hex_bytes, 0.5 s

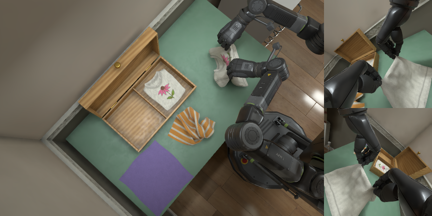R 291 1177 464, -8 99 -10, -69 -12 -71, 0, tips 16 43 124, 23 56 127, 6 43 124, -13 47 121, -27 49 109. L 317 1177 353, -12 99 4, 94 12 -31, 0, tips 15 -46 123, 18 -58 126, 4 -46 123, -13 -48 122, -28 -50 109. Base. Camera 2115, 0 99 15, 100 0 0

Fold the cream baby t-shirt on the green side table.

7DC82E8247F17FA7FFFFF8008008008008008008008008008008008008008008007DA7DB8238167FF802FFF800800800800800800800800800800800800800800800800800800
